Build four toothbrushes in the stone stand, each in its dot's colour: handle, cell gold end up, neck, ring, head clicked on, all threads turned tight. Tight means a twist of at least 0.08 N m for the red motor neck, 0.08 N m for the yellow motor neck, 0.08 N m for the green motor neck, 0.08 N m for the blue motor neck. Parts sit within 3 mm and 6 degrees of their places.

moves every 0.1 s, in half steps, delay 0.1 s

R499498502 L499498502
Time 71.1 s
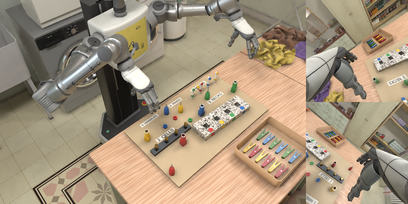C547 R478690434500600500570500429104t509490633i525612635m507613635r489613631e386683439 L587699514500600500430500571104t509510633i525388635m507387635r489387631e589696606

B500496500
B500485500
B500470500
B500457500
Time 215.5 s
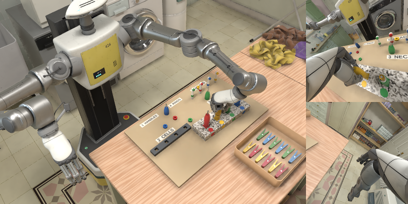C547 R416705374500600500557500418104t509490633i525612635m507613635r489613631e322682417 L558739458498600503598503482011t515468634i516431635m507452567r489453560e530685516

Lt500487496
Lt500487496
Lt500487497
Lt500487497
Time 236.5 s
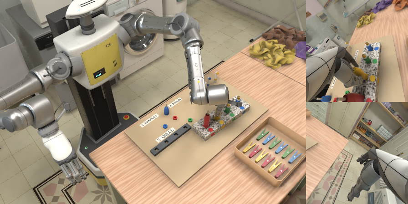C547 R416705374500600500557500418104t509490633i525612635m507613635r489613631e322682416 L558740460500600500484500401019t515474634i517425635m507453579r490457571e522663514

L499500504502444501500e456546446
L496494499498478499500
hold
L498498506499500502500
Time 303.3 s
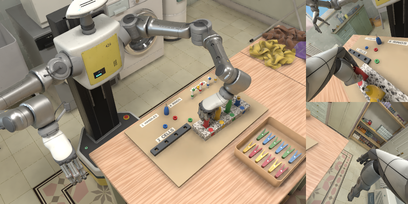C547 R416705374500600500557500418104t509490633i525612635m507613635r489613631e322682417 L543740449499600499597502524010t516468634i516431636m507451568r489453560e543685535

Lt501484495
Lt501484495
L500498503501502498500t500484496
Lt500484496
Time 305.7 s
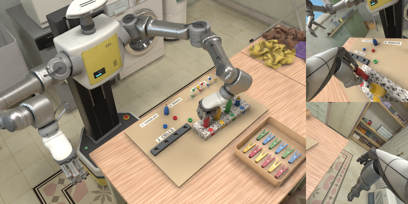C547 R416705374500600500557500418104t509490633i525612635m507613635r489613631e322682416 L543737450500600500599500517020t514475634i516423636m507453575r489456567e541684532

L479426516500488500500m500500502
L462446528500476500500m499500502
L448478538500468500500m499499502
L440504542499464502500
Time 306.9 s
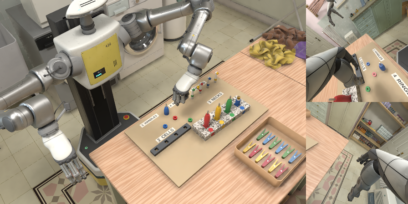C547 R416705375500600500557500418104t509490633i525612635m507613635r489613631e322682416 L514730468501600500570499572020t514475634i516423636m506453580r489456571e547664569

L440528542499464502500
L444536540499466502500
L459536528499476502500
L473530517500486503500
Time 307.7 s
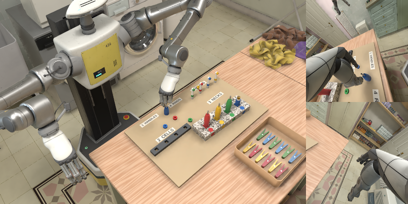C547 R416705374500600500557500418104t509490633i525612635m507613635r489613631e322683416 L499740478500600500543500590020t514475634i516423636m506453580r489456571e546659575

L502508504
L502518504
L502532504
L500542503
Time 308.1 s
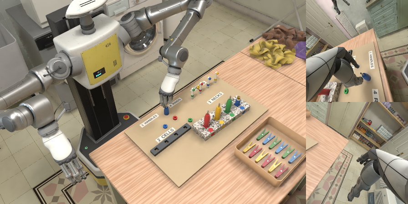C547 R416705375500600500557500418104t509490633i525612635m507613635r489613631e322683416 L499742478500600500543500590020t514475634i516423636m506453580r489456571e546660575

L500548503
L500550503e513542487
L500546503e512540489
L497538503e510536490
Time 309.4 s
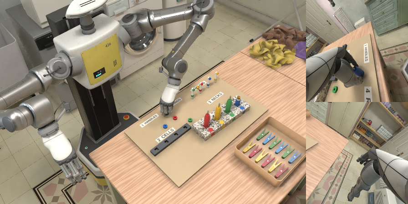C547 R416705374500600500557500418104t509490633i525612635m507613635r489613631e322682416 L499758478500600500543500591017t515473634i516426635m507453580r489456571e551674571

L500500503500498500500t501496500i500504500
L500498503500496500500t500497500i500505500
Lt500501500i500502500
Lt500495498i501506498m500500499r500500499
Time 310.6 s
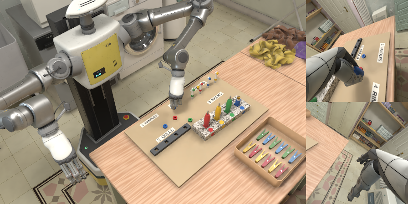C547 R416705375500600500557500418104t509490633i525612635m507613635r489613631e322682416 L510748478500600500504500600010t515469634i517432635m507453573r489456565e550673580

L597472504498412499500t501487497m500500497r500499497e498496506
L597470504500410497500t501488497m500500497r500499498e498490490
L597470504500410497500t501488497m500499498r500499498e498486477
L597472504500410497500t501487497m500499498r500499499e496484463
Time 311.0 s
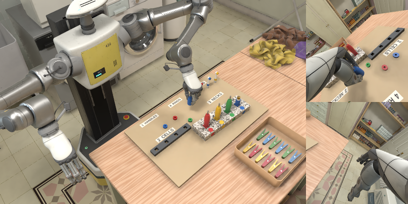C547 R416705375500600500557500418104t509490633i525612635m507613635r489613631e322683416 L530742479499600499444500583010t515469634i517431635m507452569r489455561e550672583

L597472504500412497500t501487497r500499499e495482455
L597472504501412498500t501487497e493482445
L596470503503410497500t501487496
L596472503503410497500t501487496
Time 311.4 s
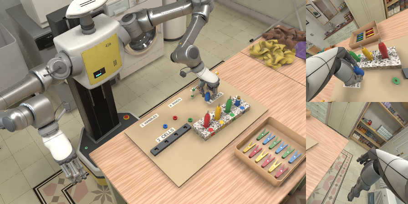C547 R416705375500600500557500418104t509490633i525612635m507613635r489613631e322682416 L551737479500600499406500533011t515469634i517431635m507452567r489453560e549668576

L596470503503412497500t501487496
L597472504503412497500t501488497e488494426
L597474504503412497500t501488497e486498419
L587488504503418497500t501488497e486510416
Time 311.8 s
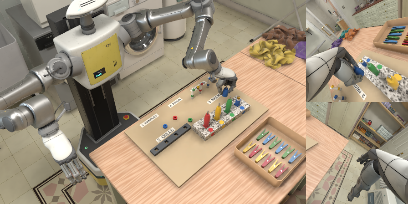C547 R416705375500600500557500418104t509490633i525612635m507613635r489613631e322683416 L571731480501600500404501471011t515468634i517431635m507452567r489453560e547666563

L576506502503428497500t501488497
L554520503501450498500t501488497
L533524504500470497500t501487497
L513518506t501487497
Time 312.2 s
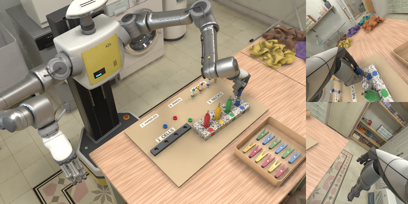C547 R416705374500600500557500418104t509490633i525612635m507613635r489613631e322682416 L585732480500600501426501432011t515469634i517431635m507452567r489453560e545669549

L502510504t501487496
Lt501487496
hold
Lt501488497
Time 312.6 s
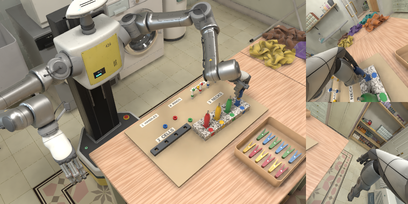C547 R416705375500600500557500418104t509490633i525612635m507613635r489613631e322682417 L586734480502600502429502430011t515468634i517431635m507452567r489453560e545671548

hold
L500500503
L499502504
L499506504497498500500
L499512504
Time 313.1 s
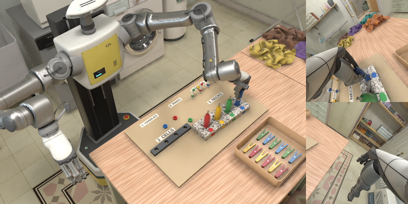C547 R416705375500600500557500418104t509490633i525612635m507613635r489613631e322682416 L586735480502600501429502430011t515469634i517431635m507452567r489453560e545672548

L499516504
L500516503
L500514503
L500512503
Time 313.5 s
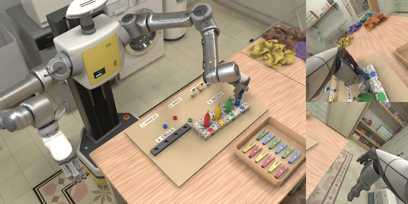C547 R416705375500600500557500418104t509490633i525612635m507613635r489613631e322682416 L586738480502600501429502429011t515469634i517431635m507452567r489453560e546673548

L499506504500508500500
L500502503500544500500e508492535
L502502504499582502500
L501500506499604502500
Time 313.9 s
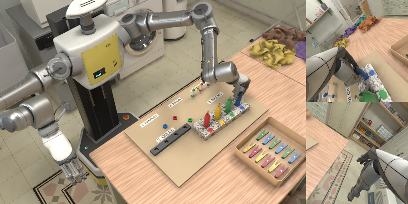C547 R416705374500600500557500418104t509490633i525612635m507613635r489613631e322682416 L586739480502600501417502445011t515468634i517431635m507452567r489453560e547673551

L501502506499610502500e516498604
L500502503497610500500
L500500503497610500500
L500500503497610500500e503508585
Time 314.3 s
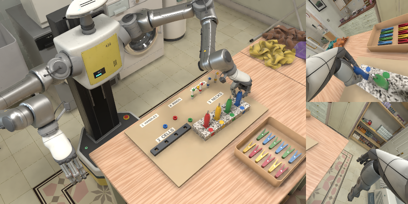C547 R416705375500600500557500418104t509490633i525612635m507613635r489613631e322683416 L586739480501600499402501518011t515468634i517431635m507452567r489453560e550672571

L500500503497608500500
L500500503497602500500
L502500504497596500500
L502500501497590500500
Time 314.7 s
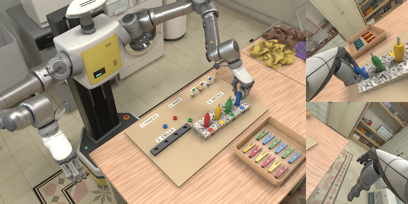C547 R416705375500600500557500418104t509490633i525612635m507613635r489613631e322682416 L586740480500600499440501580011t515468634i517431635m507452567r489453560e550673586

L502500501497586500500
L500500500500586500500e513554477
L502500501500594500500
L500500503499602502500
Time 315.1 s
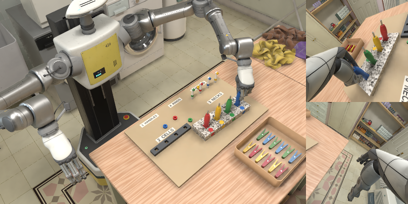C547 R416705375500600500557500418104t509490633i525612635m507613635r489613631e322683416 L586740480500600499498501600011t515468634i517431635m507452567r489453560e551677585

L497500500499608502500
L497500500500610503500
L497500500500604503500
L497500500502596501500e462508325
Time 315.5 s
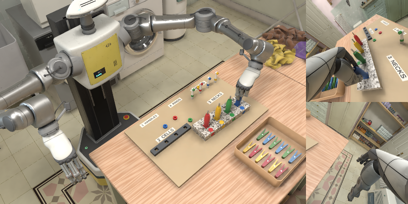C547 R416705375500600500557500418104t509490633i525612635m507613635r489613631e322683416 L587739480499600499568502574011t515468634i517431635m507452567r489453560e553688567

L495498503503570500500
L493498502503534500500
hold
hold
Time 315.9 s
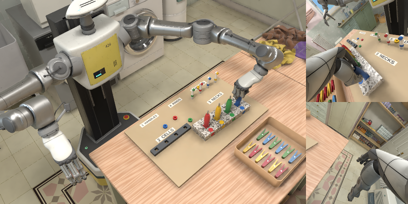C547 R416705374500600500557500418104t509490633i525612635m507613635r489613631e322682416 L586740479498600500591502542011t515468634i517431635m507452567r489453560e547689544

hold
hold
hold
L493500505
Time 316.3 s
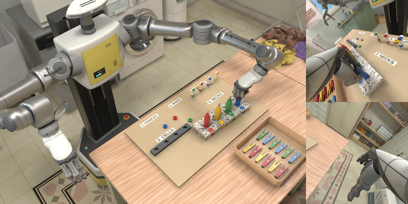C547 R416705375500600500557500418104t509490633i525612635m507613635r489613631e322682417 L586740479498600500591502542011t515468634i517431635m507452567r489453560e547689542

hold
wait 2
Lt501488497
L497500503500498500500t501494499i501506499
L497500503500496500500t500501500i500499500
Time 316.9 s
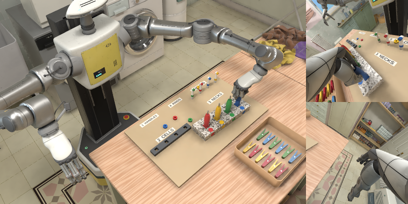C547 R416705375500600500557500418104t509490633i525612635m507613635r489613631e322682416 L586740479498600500591502542011t515468634i517431635m507452567r489453560e547689544

L497500503500494500500
L499500504498486499500
L499500504498450499500t500501500i500499500
L499498507498414499500i500498500e532484635
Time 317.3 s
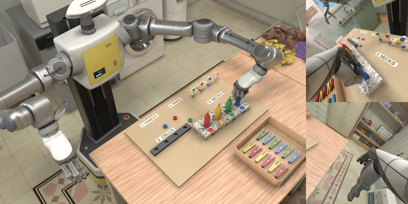C547 R416705374500600500557500418104t509490633i525612635m507613635r489613631e322682417 L586740479499600500588501547013t515470634i517430635m507452567r489453560e548689547

L498496509497394500500t499504500i500496500
L497496507497390500500
L497498503497394500500t500502500i500497500m500501504r500502504
L499498502498398499500m500501505e487440570
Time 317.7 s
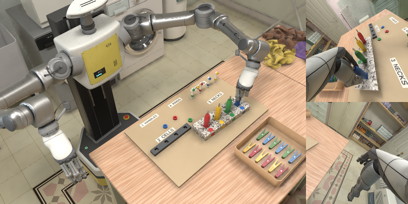C547 R416704375500600500557500418104t509490633i525612635m507613635r489613631e322682417 L586740480499600501539499592018t515474634i517426635m507452567r489453560e553684575

L499498502498404499500r500501503
L496496502497412497500m500500503r500500502
L496496502497416497500m500500505r500501504e491468508
L497496500497414497500m500500502r500501504e495476491
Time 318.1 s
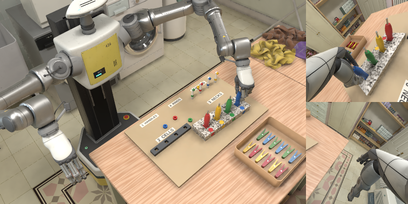C547 R416705375500600500557500418104t509490633i525612635m507613635r489613631e322682416 L586740480499600501472499596019t515474634i517425635m507453573r489455564e550673586

L499498502498410499500m500500502
L500498500498402499500m500500501
L500498500501396498500e502498432
L500496500501392498500
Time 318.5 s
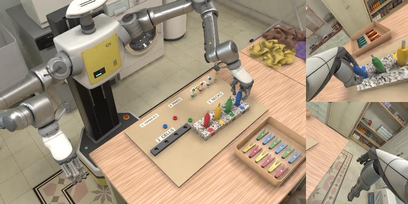C547 R416705375500600500557500418104t509490633i525612635m507613635r489613631e322682416 L586740480499600500420499559019t515474634i517424635m507453576r489456568e550670583

L500496500501390498500m500500501r500500501e492490396
L499498502501390498500i499500500m500500502
L499496502504390498500
L500496503504390498500e478510381
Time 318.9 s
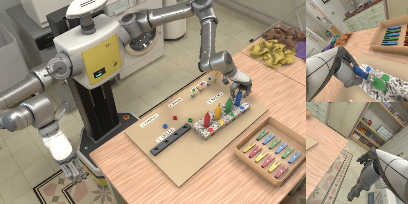C547 R416705375500600500557500418104t509490633i525612635m507613635r489613631e322683416 L586740480499600498401499486019t515474634i517424635m507453577r489456569e549669565

L499498502503390500500m500500501r500500501
L497498503503390500500e467518385
L496500505504390501500e452506378
L496498505504390501500e435502370
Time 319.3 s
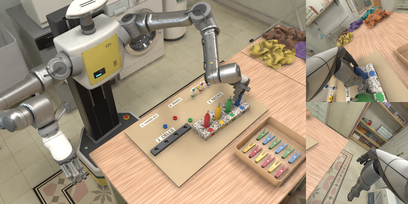C547 R416705374500600500557500418104t509490633i525612635m507613635r489613631e322682416 L586740480500600499440499420019t515474634i516424635m507453578r489456570e544671544

L496496502502394501500e430522371
L497492497500426500500
L498492499500468500500
L498498506r500500501e487512481
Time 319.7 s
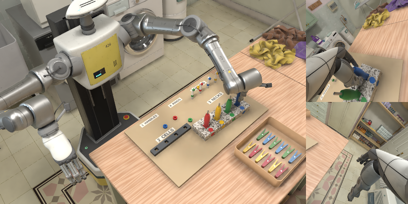C547 R416705374500600500557500418104t509490633i525612635m507613635r489613631e322683416 L586740480500600500505500400019t515474634i516424635m507453578r489456570e533673523

Lm500500501
hold
hold
L500498503500502500500i500501500m500500501r500500501
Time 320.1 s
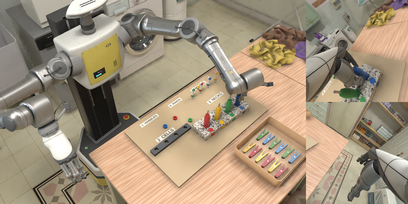C547 R416705375500600500557500418104t509490633i525612635m507613635r489613631e322682417 L585740480500600500508500400019t515474634i516424635m507453579r489456571e532673521

Lt501496500i500505500
L499498504500504500500
L499498504500506500500t501496500i500506500
L499498504498510499500t500497500i500506500
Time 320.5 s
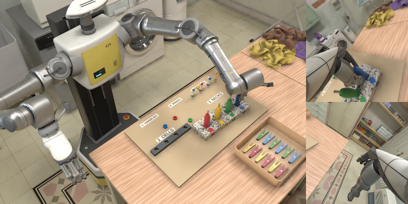C547 R416705375500600500557500418104t509490633i525612635m507613635r489613631e322682416 L586740480499600500506500400014t515471634i516428636m507453580r489456571e532673521

L499498504498518499500t500500501i500506500
L499498504500552500500t500496499i501505498r500500499
L500498503500586500500t501490497i502509497m500500497r500500497
L500498503500604500500t501484495i502512495
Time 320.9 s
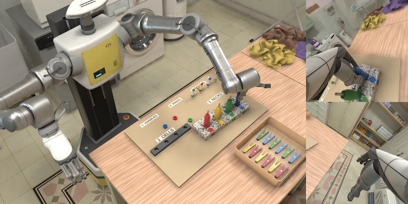C547 R416705374500600500557500418104t509490633i525612635m507613635r489613631e322682416 L586740480500600500488500401012t515471635i516432636m507453580r489456571e533668525

L499498504498606499500t501486496i502513496m500500496r500500497e518442579
L499498504497608500500t501486497i502514496m500500497r500500497
L499498502499608502500t501487497m500500497r500500497
L500498503499608502500t501487497m500500497r500500497e524482597
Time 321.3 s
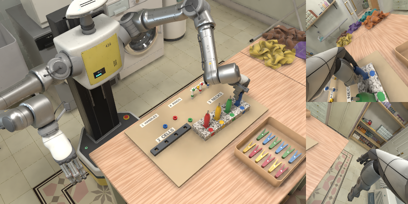C547 R416705375500600500557500418104t509490633i525612635m507613635r489613631e322682416 L586740480500600500423500436010t515468634i517431635m507453576r489456567e537656543

L499498502497608500500t501487496m500500497r500499497
L499498502497608500500t501487496m500500497r500499497e534524613
L500498503497608500500t501487496m500500497r500499497
L502498504497608500500t501487497m500500497
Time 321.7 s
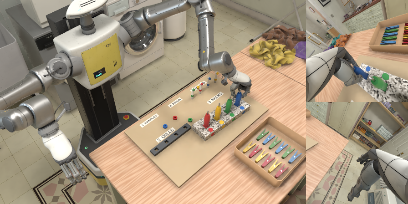C547 R416705375500600500557500418104t509490633i525612635m507613635r489613631e322682416 L585740480500600501400500509010t515468634i517431635m507453572r489455563e543654564

L502498504496606502500t501487497m500499497r500499498e510516570
L502498504496592502500t501487497
L500498503499578502500t501487496m500499499r500499499
L502498501499570502500t501487496
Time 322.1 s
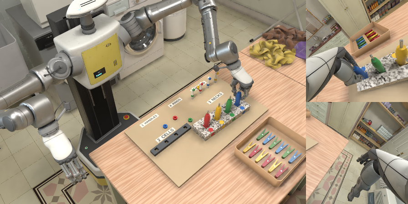C547 R416705375500600500557500418104t509490633i525612635m507613635r489613631e322682416 L585740480500600501432500574010t515468634i517431635m507452568r489454561e545658580

L503498503499570502500t501487496e513536506
L502498501500572500500t501487496e526572509
L500500503500576500500t501487496e532594502
L499498504499588502500t501486496e530602483
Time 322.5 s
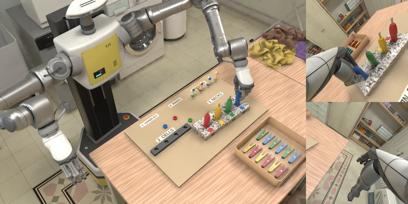C547 R416705375500600500557500418104t509490633i525612635m507613635r489613631e322683416 L586740479500600501477499597011t515469634i517431635m507452568r489454560e548665582

L499498504499598502500t501487497
L497500503502606501500t501487497
L497500500502608501500t501487497
L497500500502608501500t501486496
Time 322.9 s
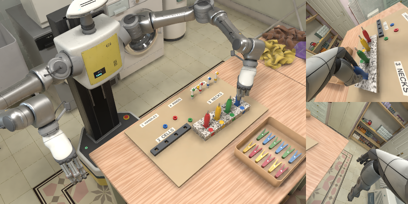C547 R416705375500600500557500418104t509490633i525612635m507613635r489613631e322682416 L586740480501600500542500591011t515469634i517432635m507452568r489454560e552682575

L497500503502604501500t501486496e468526330
L495500503503572500500t501486496
Lt501487496
L496498507t501486496
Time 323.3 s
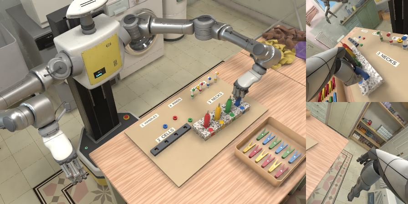C547 R416705374500600500557500418104t509490633i525612635m507613635r489613631e322682417 L586740479500600498590501544010t515468634i517432635m507452568r489454560e549688548

L498498509503500500500t501486496
Lt501486496
Lt501487496
Lt501489497i502511497
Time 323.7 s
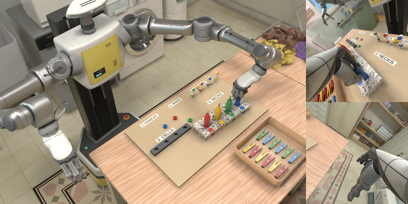C547 R416705375500600500557500418104t509490633i525612635m507613635r489613631e322682417 L586740480500600499591501542010t515468634i517432635m507452568r489454560e548688547

Lt500496499i500504499
L497498503500496500500t500501500i500499500
L497498503500492500500
L499498504500486500500
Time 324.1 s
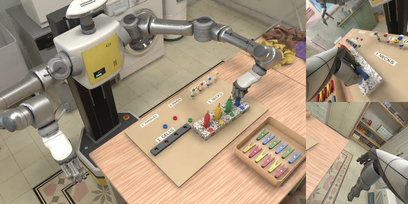C547 R416705375500600500557500418104t509490633i525612635m507613635r489613631e322682417 L585740479500600500590500543012t515470634i516430636m507452568r489454560e548688547

L499498504500456500500t500501500i500499500
L499498504500418500500t500502500i500498500e523482617
L499498507498396499500t499504500i500496500
L498496506497390500500
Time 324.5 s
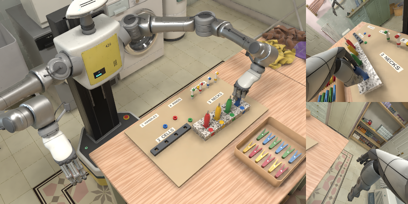C547 R416705374500600500557500418104t509490633i525612635m507613635r489613631e322682417 L586740479500600501573499568015t515471634i517429636m507452568r489454560e552686561

L497498503497394500500t500501500m500500501r500501501e495452594
L499498502497400500500i500499500
L499498502497408497500r500500501e483436543
L499498502497414497500
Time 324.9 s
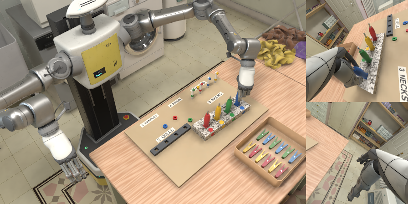C547 R416705375500600500557500418104t509490633i525612635m507613635r489613631e322682416 L586740480500600502506498600019t515474634i517425636m507452569r489454561e551676581

L496498502496418499500e486454504
L496498502496416499500
L497498500498414499500e495484481
L500498500500410497500
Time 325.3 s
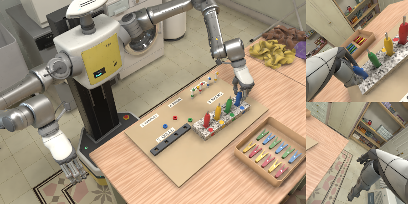C547 R416705375500600500557500418104t509490633i525612635m507613635r489613631e322682416 L586740480499600500448499586019t515473634i517425636m507452569r489454561e548666585

L500498500501402498500
L499498502501394498500e498492421
L500498503501390498500
L500498503501390498500e487492392
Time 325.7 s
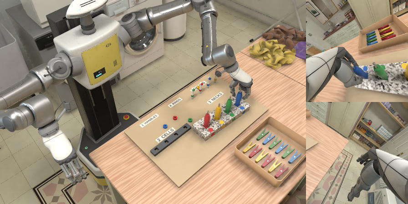C547 R416705375500600500557500418104t509490633i525612635m507613635r489613631e322683416 L586740480499600500406499533019t515473634i517425636m507452569r489454561e548665575

L497500503503390500500
L497498503503390500500
L497498503503390500500e474516383
L497498503503390500500m500501504r500501504
